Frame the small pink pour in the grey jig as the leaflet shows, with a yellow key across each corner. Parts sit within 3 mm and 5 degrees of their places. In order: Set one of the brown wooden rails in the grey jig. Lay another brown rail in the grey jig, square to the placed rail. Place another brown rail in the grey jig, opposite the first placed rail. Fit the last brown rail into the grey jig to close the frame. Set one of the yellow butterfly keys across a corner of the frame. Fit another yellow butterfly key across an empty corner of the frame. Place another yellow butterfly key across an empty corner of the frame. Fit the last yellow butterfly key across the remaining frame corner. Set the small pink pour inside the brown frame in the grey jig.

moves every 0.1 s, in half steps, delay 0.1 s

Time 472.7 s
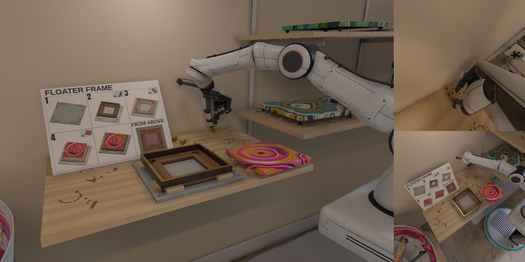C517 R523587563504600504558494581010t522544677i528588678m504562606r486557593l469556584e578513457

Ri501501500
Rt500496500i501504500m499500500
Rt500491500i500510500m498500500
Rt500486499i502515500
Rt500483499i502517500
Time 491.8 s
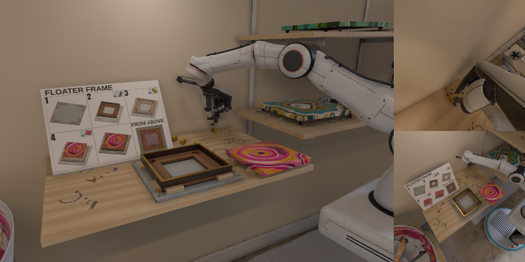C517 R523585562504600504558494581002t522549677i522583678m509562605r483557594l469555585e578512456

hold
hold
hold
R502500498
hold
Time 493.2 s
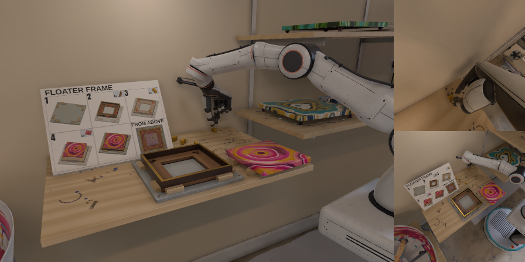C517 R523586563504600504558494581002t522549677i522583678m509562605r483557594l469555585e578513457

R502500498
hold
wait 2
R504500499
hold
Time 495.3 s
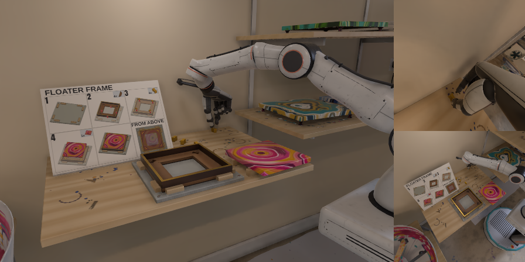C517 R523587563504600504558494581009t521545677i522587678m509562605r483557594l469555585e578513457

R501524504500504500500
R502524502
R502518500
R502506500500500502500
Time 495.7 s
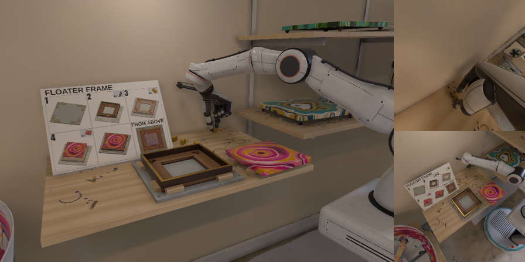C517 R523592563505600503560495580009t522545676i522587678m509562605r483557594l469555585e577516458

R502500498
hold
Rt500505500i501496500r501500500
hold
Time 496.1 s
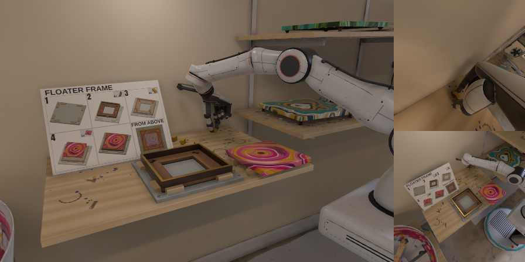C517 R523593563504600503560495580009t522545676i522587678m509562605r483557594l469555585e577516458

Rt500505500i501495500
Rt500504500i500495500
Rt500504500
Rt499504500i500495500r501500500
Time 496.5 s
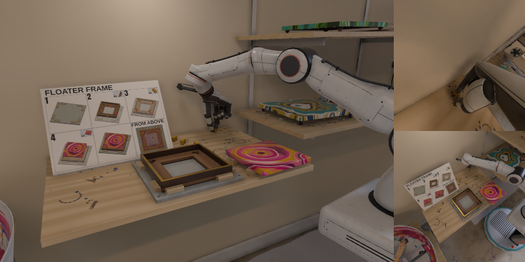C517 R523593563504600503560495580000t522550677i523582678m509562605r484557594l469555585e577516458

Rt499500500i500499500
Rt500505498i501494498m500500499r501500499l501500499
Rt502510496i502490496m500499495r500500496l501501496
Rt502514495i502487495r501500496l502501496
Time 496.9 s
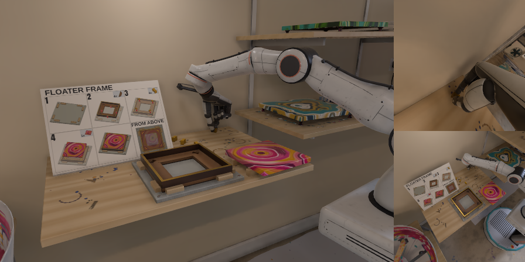C517 R523593563504600503560495580000t521552677i523579678m509562605r485557593l469555584e577516458

Rm500500495r501500496l502501496
Rm500500495r500500496l501501496
Rt501513496i502487496r500500496
Rt502514496m500500496r500501496l500501497
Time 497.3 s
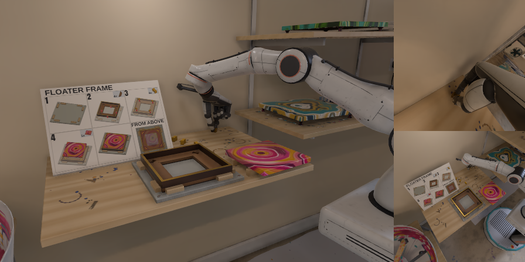C517 R523593563504600503560495580000t521553676i523578678m509562599r486557588l470556579e577516458

Ri502487495m500500496r500501496l500501497
R502490498i502486495m500500496r500501496l500501497
R503472493500502502500t502515495m500500496r499501496l500501497
R502454475501508504500t502516495m500501496r499501497
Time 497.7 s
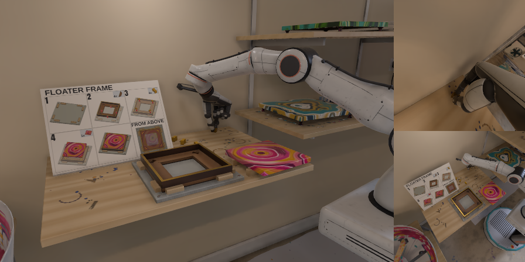C517 R523592563504600503560495580000t521553676i523578678m509562594r486558583l470558575e577516458

R502442447501516504500i502485494r499502498l500501498
R499442417499524504500t503517495i503484494m500502498
R497452393497532507500t503517494r500502499
R496466377495538505500r500502499
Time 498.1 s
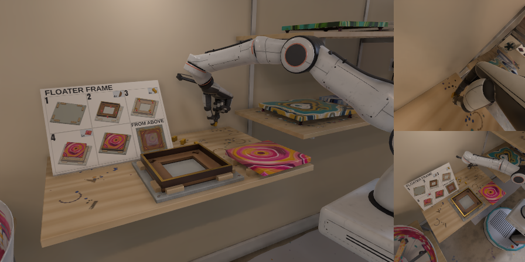C517 R523581552501600504569497573000t521553676i523578678m509563590r486559580l469559572e579507452

R497474367493544505500
R497480367492548503500
R497486369492550501500
R497492367492552499500
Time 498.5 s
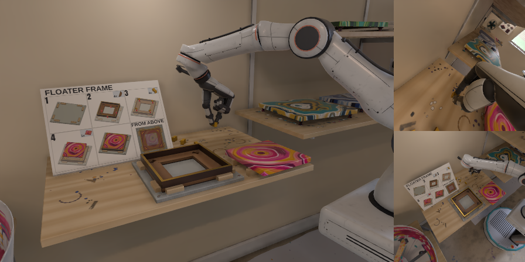C517 R521575525496600503588502547000t522554676i524578678m509564589r486561579l469559572e580497441

R497496367492552499500
R497500367491550497500
R496502365491550495500
R495506367491550493500
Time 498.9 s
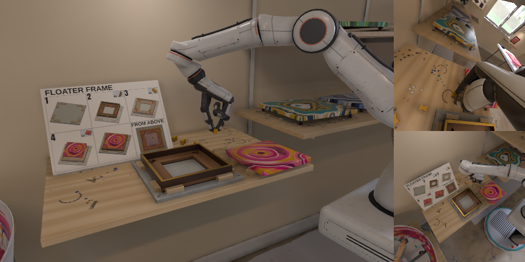C517 R519574496495600502599504511000t522554676i524578678m509564589r486561579l469559572e578494434

R495508369491546493500
R495516371492540491500
R494522375492536489500
R495528391492530489500
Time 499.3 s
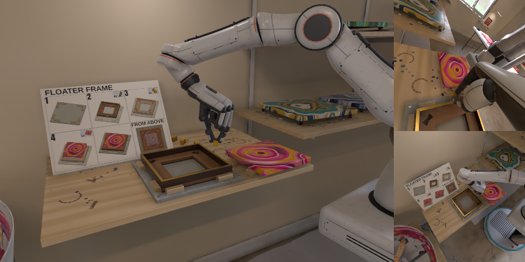C517 R518576468500600500597500477000t522554676i524578678m509564589r486561579l469559572e577492428

R497532417494522491500
R499534445495514495500
R501530471495508497500
R504522487
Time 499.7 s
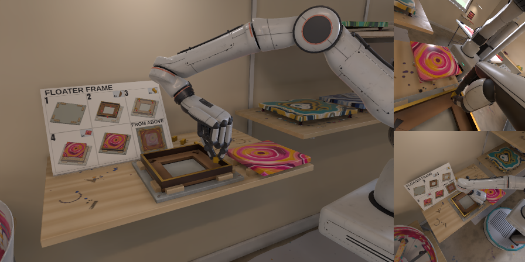C517 R517583450506600498592493461000t522554676i524578678m509564589r486561579l469559572e574494424

hold
hold
R502498500498500500500
hold
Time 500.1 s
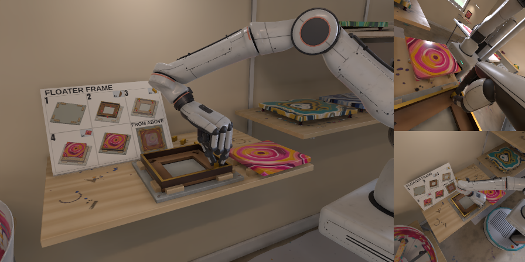C517 R517586448507600497591492460000t522554676i524578678m509564589r486561579l469559572e573495424

hold
R502498500
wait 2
R504500499
R504502497498500500500
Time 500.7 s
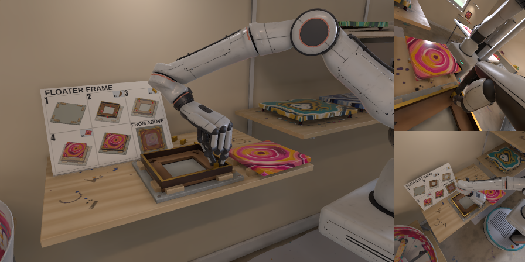C517 R517586448507600496591492460000t522554676i524578678m509564589r486561579l469559572e573495424

R504504497
hold
R504502499
R502502502
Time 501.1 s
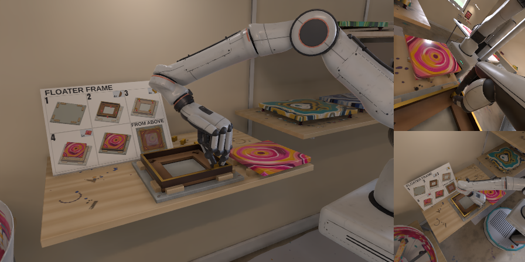C517 R517587448508600495591491460000t522554676i524578678m509564589r486561579l469559572e573495424

R502504502t504517494
R502504500
R504504499
R504502499
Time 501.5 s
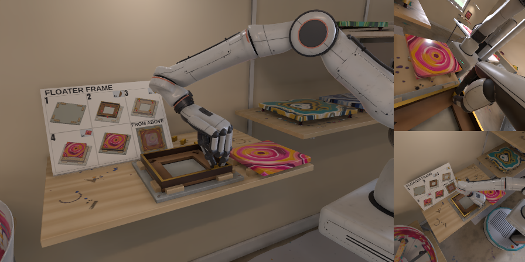C517 R517588448508600495591491460000t522554676i524578678m509564589r486561579l469559572e572496425

R502500500
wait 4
Rt502508497i501492497
Rt499500500i500499500
Rt500499500i500501500
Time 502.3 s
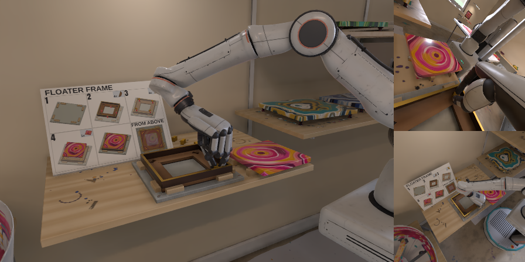C517 R517588448507600495591491460000t522553676i523578678m509564589r486561579l469559572e572496425

Rt500499500i500501500
Rt501498500i500502500
hold
Rt501498500i500502499
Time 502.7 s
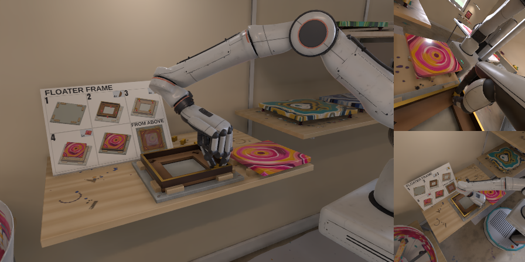C517 R517588448507600495591491460000t522551676i523581678m509564589r486561579l469559572e572496425

Rt500498500
Rt500498500i500501500
R502496500t500498500
Rt500498500
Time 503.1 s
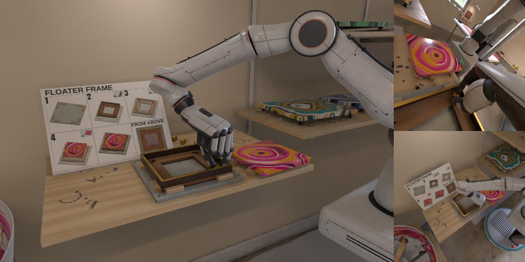C517 R517588448507600495591491460002t522550676i523583678m509564589r486561579l469559572e572496425

R500496500t500500501i500501500m500500503r501499502l500499502
Rt499500501i499501500m500501506r501495505l501496504
Rm500499506r500497508l500497507
Rm499498510r500499505l500499505
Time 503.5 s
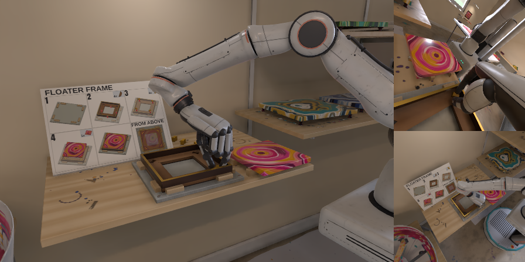C517 R517588448507600495591491460004t522549677i523584678m510564594r487558583l469556575e572496425

Rm499498508r499500503l501500503
Rm499501505r499500503l501501504
R502496500m500500503
R502492500m500500503r500500503l500500502
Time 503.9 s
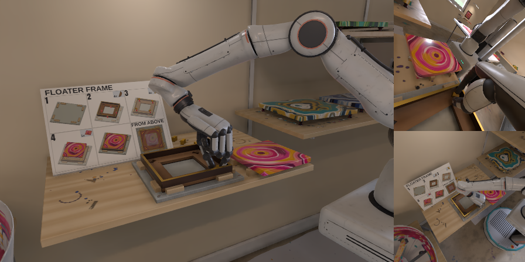C517 R517588448507600495591491460003t522549677i523584678m509563602r486557589l469556581e572496425

R502486500r500500503l500500502
R504478499m500500502r500500503
R505472503t500498500i499503500r500500503l501500502
R508468511l501499501
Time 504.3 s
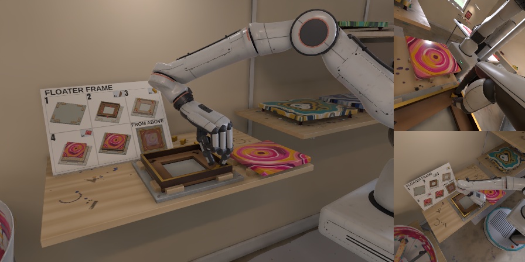C517 R517584448507600495591491460003t522549677i523584678m509562605r486557592l469556583e573495424

R515470532500492500500t500498500l501499501
R524472559500480502500
R520480584502466502500
R508488602504456501500
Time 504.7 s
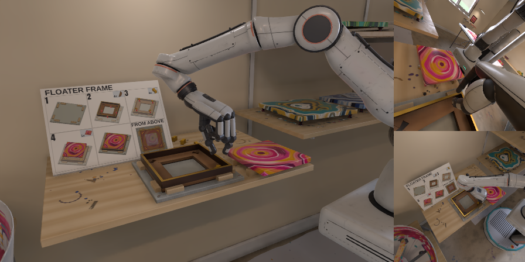C517 R520578458506600496595493469006t521547677i522586678m509563606r486557594l470556585e575493426

R493496608506452501500
R479500605506450501500
R470504600508448501500
R463508597509446503500
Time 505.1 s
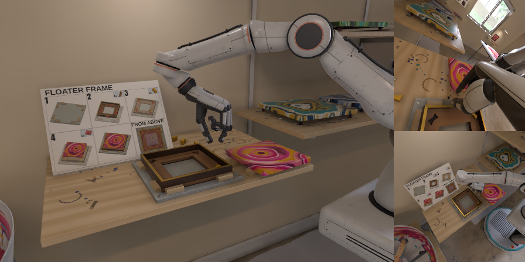C517 R517578481506600500600494505006t521547677i522586678m509563606r486557594l470555585e573497430

R459510596509448505500
R453514599509448505500
R454520593507454505500
R461524581507462505500
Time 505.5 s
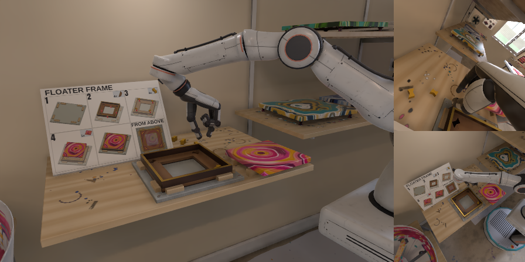C517 R508581502504600505591494542006t521546677i522586678m509563606r486557594l470555585e569503433

R472524563507474505500
R484524541505484503500
R493518521505492503500
R497506509
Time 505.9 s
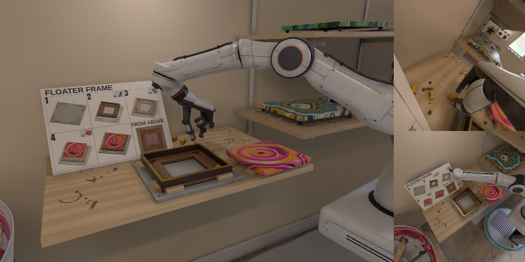C517 R502586514502600507583494556006t521546677i522586678m509563606r486557594l470555585e567509437

hold
hold
hold
hold
R502510498
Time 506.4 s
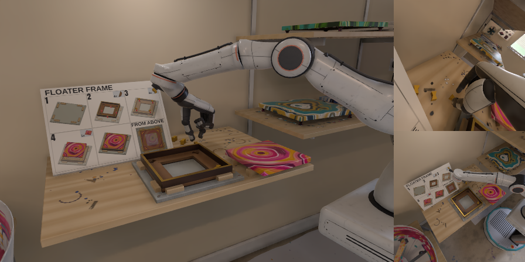C517 R502587515501600509582494556006t521546677i522586678m509563606r486557594l470555585e567509437

R502522498500502502500
R502528498
R502524500
R502514500
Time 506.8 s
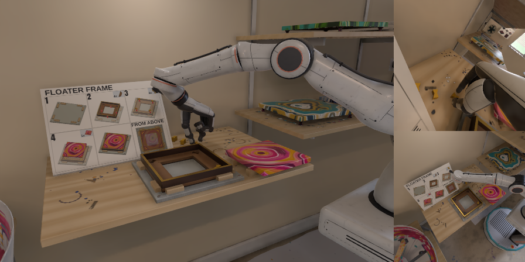C517 R502591515501600509583495556006t521546677i522586678m509563606r486557594l470555585e566510438

hold
hold
Rt500504500i500498500
Rt500506500i501496500
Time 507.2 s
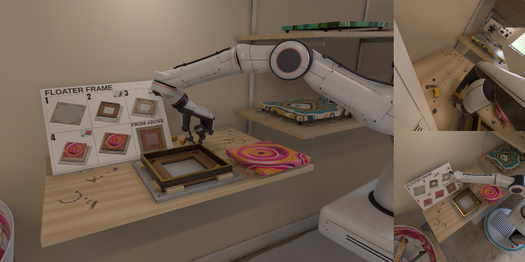C517 R502593515501600509583495556006t521546677i522586678m509563606r486557594l470555585e566511438

Rt500506500i501495500
Rt500506500i501495500
Rt500505500i500495500
Rt500503499i500497499
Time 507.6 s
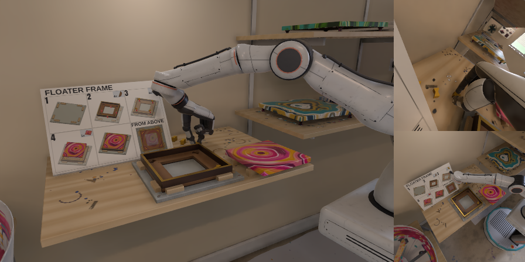C517 R502593515501600509583495556000t521553677i523581678m509562606r486557594l470555585e566511438

Rt501509496i501491496m500499497r500500497l500500497
Rt502516494i503485494m500499495r500500496l501500496
Rt502519493i503483493r500500496
Ri503484494m500500495r500500496l501501496
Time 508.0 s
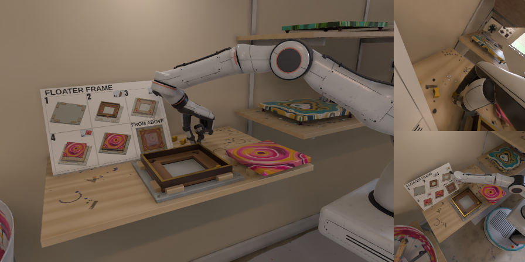C517 R502593515501600509583495556000t522554676i523579677m509562603r486557591l470556582e566511438

Rm500500495r500500496
Rt502517494r500501496l501501497
Rm500500496r500501496l500501497
R504494499m500500496r500501496l500501497
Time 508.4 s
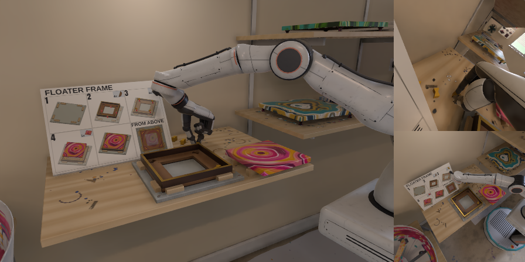C517 R502593515501600509583495556000t522555676i524579677m509562597r486557586l470557578e566511438

R504480497500498500500
R503462495500496500500m500500496r500501497l500501497
R501440484500486500500
R501426467502474500500m500501497r499502498l500501498
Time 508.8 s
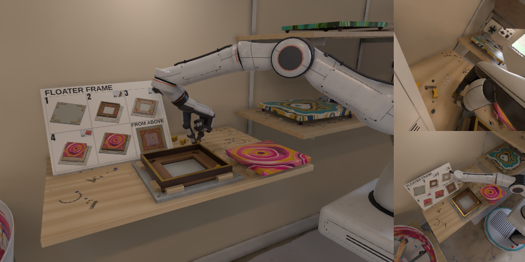C517 R502589514500600509582495557000t522555676i524579677m509562593r486558582l470558575e567509437

R502430435502462498500
R500448411502454498500m500502498r499502498l500501499
R500476403504454497500
R501502409504460497500
